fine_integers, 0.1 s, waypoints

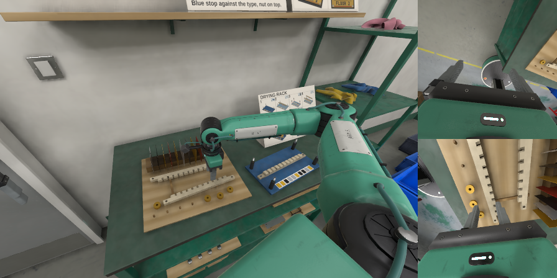R 485 -277 111, 0 0 -100, 97 -24 0, 39. L 553 288 263, 0 0 -100, 0 -100 0, 110. Base. Head -32 38. Camera 129 -45 622, 67 -41 -62, -53 -85 0
48461,-27714,11117,24744,19356,-58,3892,55329,28818,26296,31415,9,-37,11000,0,0,0,-5549,6667

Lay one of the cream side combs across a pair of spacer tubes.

49245,-25177,9904,24161,20109,14,3892,55289,28745,26366,31409,10,-16,11000,-11,17,6,-5390,6663
